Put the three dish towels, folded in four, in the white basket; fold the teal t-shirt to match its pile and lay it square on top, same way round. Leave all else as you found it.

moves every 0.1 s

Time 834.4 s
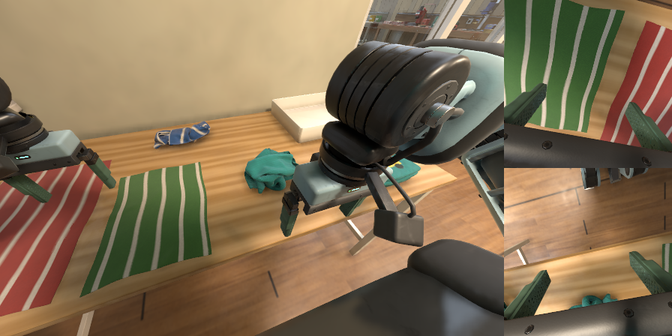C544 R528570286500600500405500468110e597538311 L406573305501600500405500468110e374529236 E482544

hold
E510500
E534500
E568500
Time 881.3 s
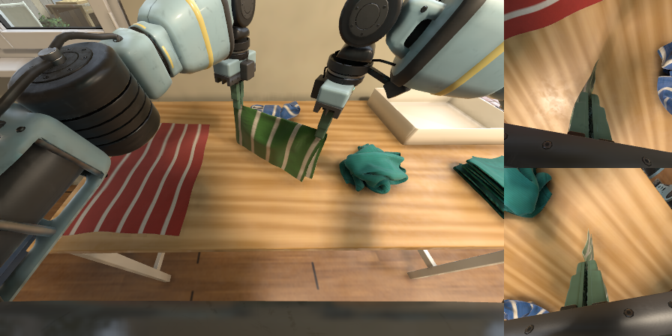C550 R541566329500600500445500416002e603528288 L488566363500600499554501584002e458526294 E500550

R503500500500508500500
hold
hold
hold
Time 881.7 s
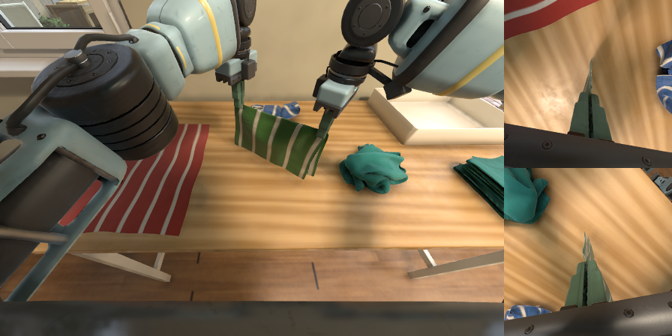C550 R541566329500600500439500420002e604528287 L488566363500600500554501584002e462526293 E500550

hold
hold
hold
hold
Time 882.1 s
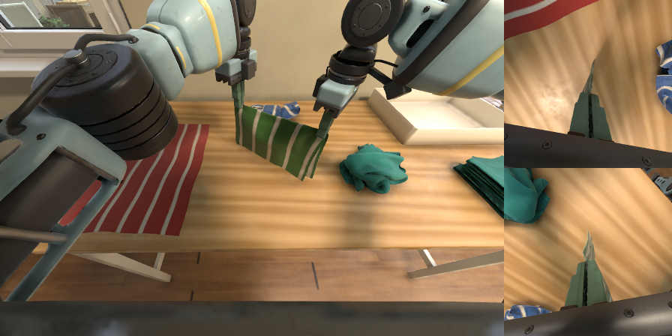C550 R541566329500600500440500420002e604528287 L488566363500600499554501584002e462526293 E500550

hold
hold
hold
hold
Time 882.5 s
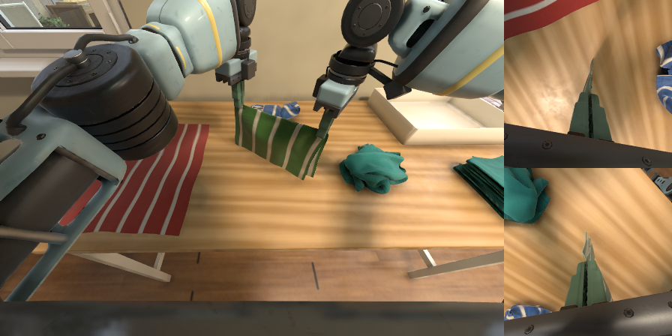C550 R541566329500600500440500420002e604528287 L488566363500600499554501584002e462526293 E500550

hold
hold
hold
hold
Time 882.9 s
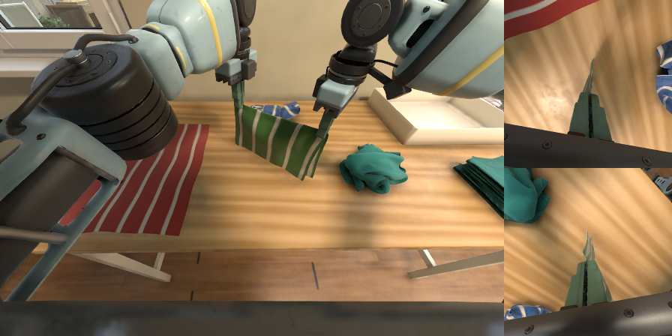C550 R541566329500600500440500420002e604528287 L488566363500600499554501584002e462526293 E500550

hold
hold
hold
R502502501501500499500 L503502502502501499500
R505503503504500497500 L506503504505501497500
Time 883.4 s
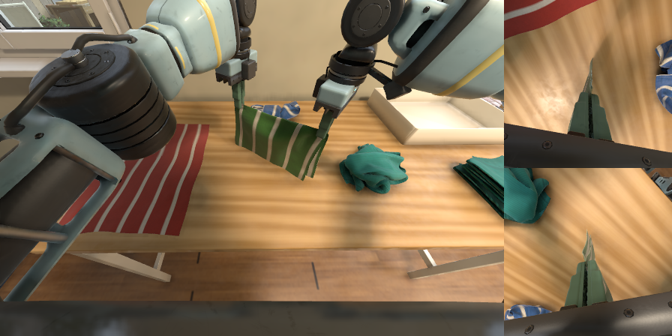C550 R542567329501600501440501420002e604528287 L489567364500600501555499584002e460526293 E500550

R506504504506499495500 L507504506507502495500
R507504504508499494500 L508504508508502493500
R507505504509499493500 L509505508509502493500e472502505
R507506504509499493500 L509505506509502493500
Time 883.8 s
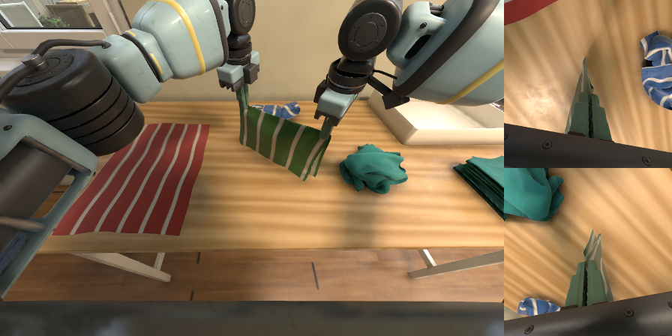C550 R545569331509599512442515420002e605528287 L492569367508599513556485581002e446528296 E500550

R505507502508499494500 L506507504508502494500
R502509499506499495500 L503509502507501495500
R499509496505499497500 L501509498505501495500
R496511493504500498500 L497511494504501496500
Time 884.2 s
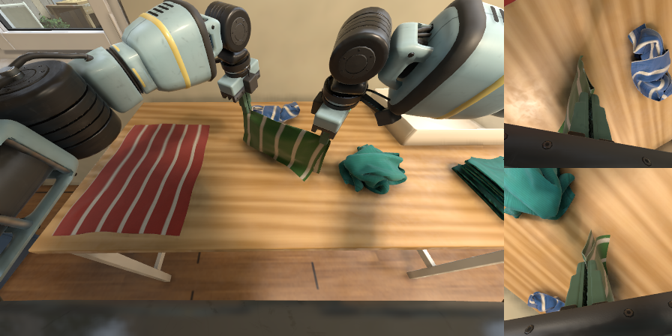C550 R546573331516596522444527421002e606529286 L494573368516596523556472578002e435532298 E500550

R495513492503500498500 L494512492503500497500
R493513491503500497500 L493513491502500498500
R493512490 L493512490502500498500e477503498
R492511489502500498500e496501503 L493511489503500498500e476502497
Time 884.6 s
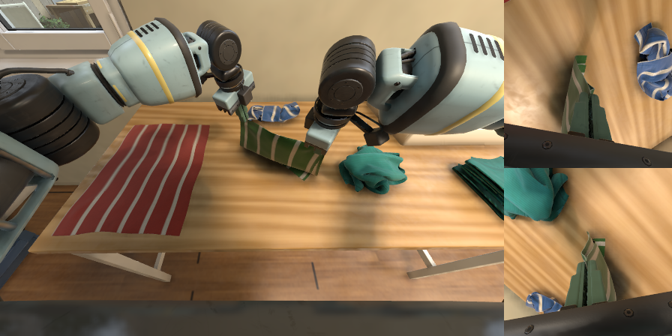C550 R543578327519595526445532423002e605530287 L491578364519594527555467577002e425534297 E500550

R492511489503500498500 L492510489503500498500e476506496
R492510489503500498500 L492510489502500498500
R492511489502500498500 L492512489502500498500
R492511490502500498500 L492511490503500498500
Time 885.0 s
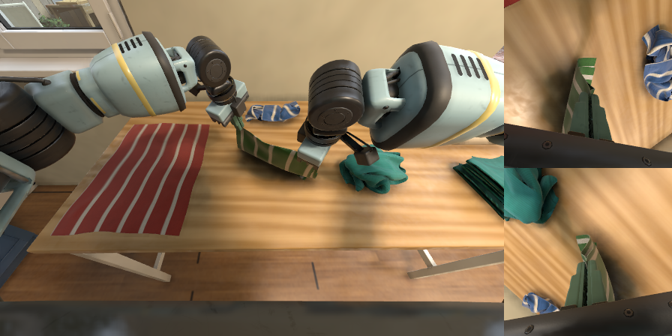C550 R540583322522593530446537424002e603531288 L488583359522593531554462575002e415537295 E500550

R492511489503500498500 L492511490503500498500
R492511489503500498500 L492511489502500498500
R492511489503500498500 L492511489502500498500
R492512489502500498500 L492511489502500498500
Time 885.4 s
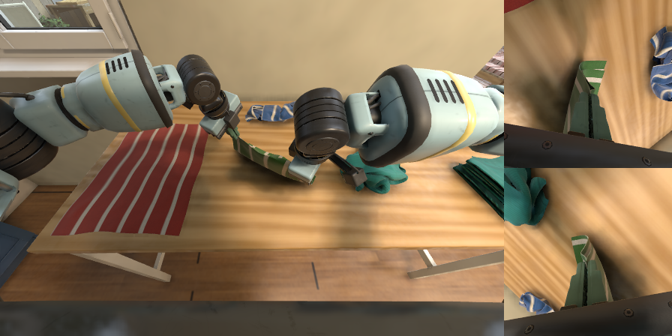C550 R537587318524591533447541426002e599533291 L485587355524591534553459574002e407540293 E500550

R493512490502500498500 L492511489503500498500
R492511489502500498500 L493511490503501498500
R492511489503500498500e490500505 L493512490502500498500
R492511489503500499500e488495504 L492511489502500498500
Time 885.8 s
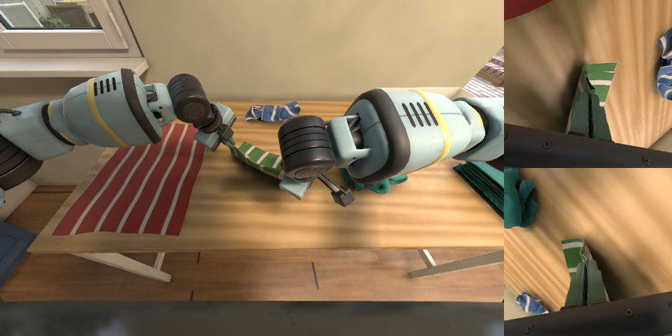C550 R533593313527589537449546427002e594535293 L481593350527589538552454572002e400544290 E500550

R492511490503500499500e486492505 L492511489503500498500
R492512489502500498500e484497506 L492512489503500498500e486508493
R492511488502500498500 L492512489502500498500
R492509490503500498500 L493507491503500498500
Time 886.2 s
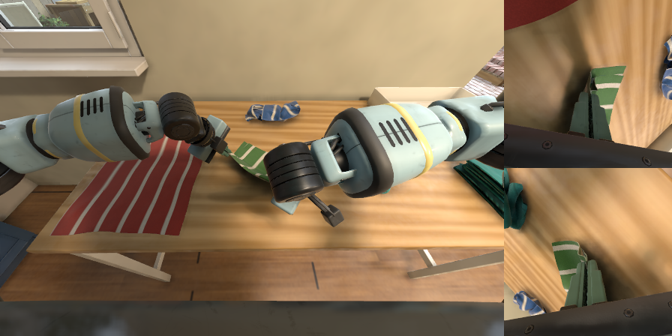C550 R529597308529587541450550429002e588533295 L478597345530586541550449570002e394546286 E500550

R493512489502500498500e483498505 L492513489502500498500
R492511489502500498500e481493505 L492511489502500498500
R491510488502500498500e481497505 L491510488502500498500
R491510488502500499500e481502504 L491510488502500498500
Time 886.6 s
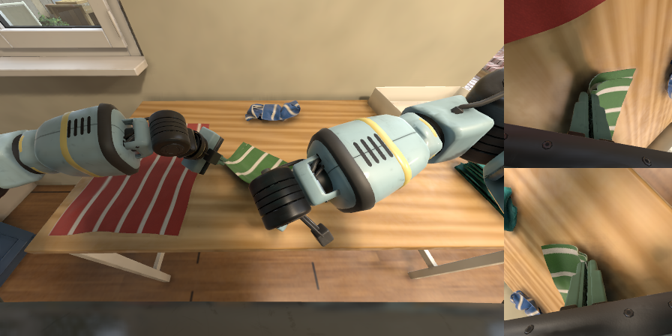C550 R527601303531585543451553431002e580532297 L474601340531584544549446569002e388549282 E500550

R491509488502500499500e479497503 L492508489
R491510488e477494503 L492510488502500499500
R491509488501500499500e479498502 L492510489502500499500
R492508488e482504502 L492509489501500499500
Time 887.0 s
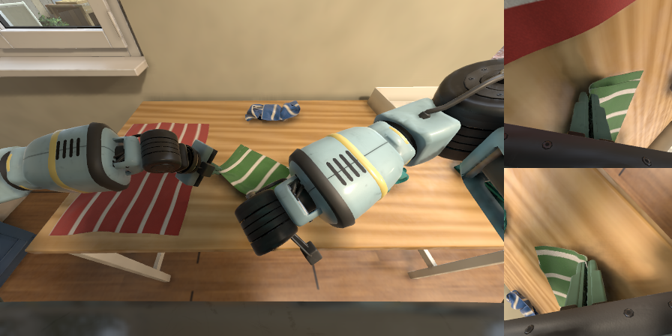C550 R522606297533583545452556432002e571532298 L470607335533582546548443567002e383552277 E500550

R493506491501500500500e485504501 L493503492
R496507492e490508501 L494509490
R497501496 L497501496
R499501498
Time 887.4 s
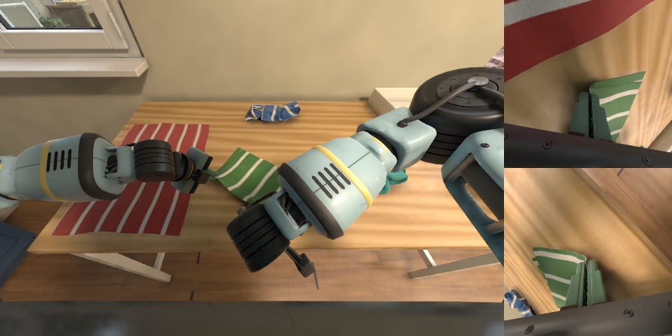C550 R520608294533582546452557433002e567534299 L468609332533582547548443567002e380553275 E500550

hold
hold
R500499500500500499522 L500499500500500500522
L500498500
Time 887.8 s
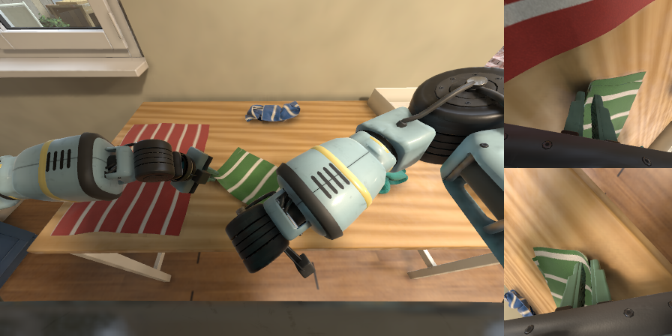C550 R520608294533582546453557433017e566534299 L468608332533582547548443567018e380553275 E500550

hold
R499498499 L499499499
R495494494e490490499 L495495494
R491489487e482481498 L491489488
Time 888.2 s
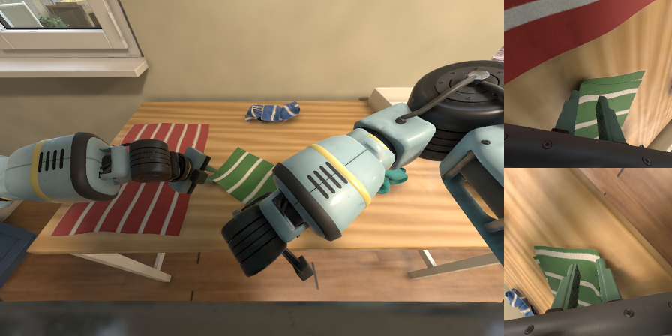C550 R519606292533582546453557433024e564532298 L466607330533582547548443567024e379552274 E500550

R487483482 L486483482
R486480480e474472493 L485481480
R491487487e480475493 L491488487
L497495496
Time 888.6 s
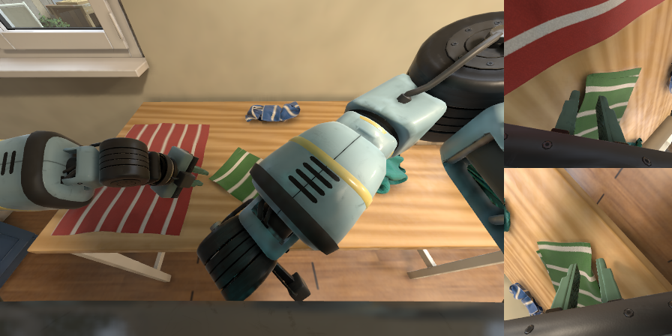C550 R514600286534582547453557433024e555521297 L462600323533582547547443567024e373549268 E500550

R500501500
hold
R501500501500500501503 L501500501500500500503
R504496506498499502500 L502497503498499501500
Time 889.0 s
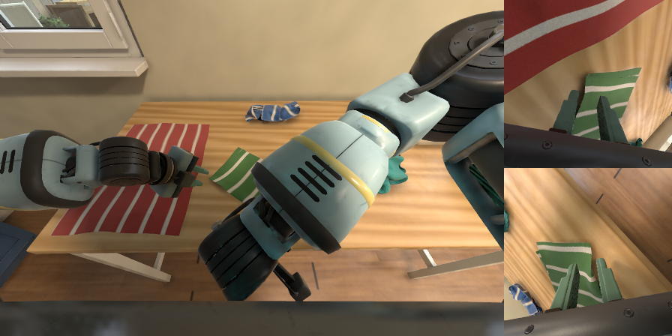C550 R514600286533582546452557433025e556521296 L462600324533582547547443567027e373549268 E500550

R509493513496497503509 L504494506495497503507
R513492518493495504500 L507492508493495505500
R515491520491494506507 L507491509491494506507
R516489521490493507500 L507489510490493506500
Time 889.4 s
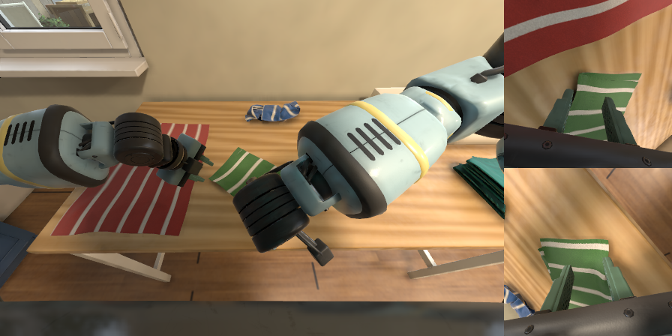C550 R520596294523590538454544423041e572519295 L465596327524589538545455577041e379545275 E500550

R517488522490493506507 L508488509489493507507
R516488523490493506500 L508488508489493507500
R514490522490493506500 L507490506490493506500
R511492522491490505500 L507492502491491503500
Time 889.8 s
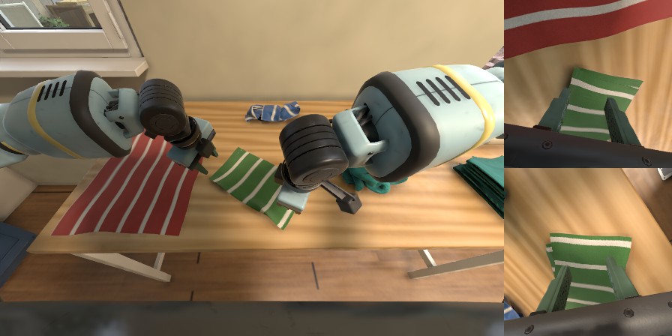C550 R526592303513596526459529414048e593520290 L468592330513595527541470586048e390540284 E500550

R507494522493487504500e522503491 L507494498492489501500e515491509
R504496522495486504500 L506496494493487499500
R502497521495485504503 L506497491494485498500
R501498520495484503500 L506498489494485497500
